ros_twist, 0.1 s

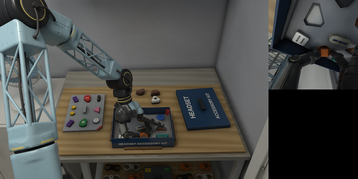R 449 -297 57, -36 -13 -92, 37 -93 -1, 31, tips 0 12 162, 30 126 156, 0 67 178, -30 127 155. Base. Camera -302 -151 943, 77 -15 -63, -22 -98 -3

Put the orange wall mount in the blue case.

twist: {linear: {x: 0.000, y: 0.000, z: 0.000}, angular: {x: 0.00, y: 0.00, z: 0.00}}
gripper: {position: 0.016}
thumb: {thumb_x: 0.000, thumb_y: 0.017, thumb_z: -0.008}
index: {index_x: 0.000, index_y: 0.000, index_z: 0.000}
middle: {middle_x: 0.000, middle_y: 0.000, middle_z: 0.000}
ring: {ring_x: 0.000, ring_y: 0.000, ring_z: 0.000}
cmd_vel: {linear: {x: 0.000, y: 0.000}, angular: {z: 0.00}}
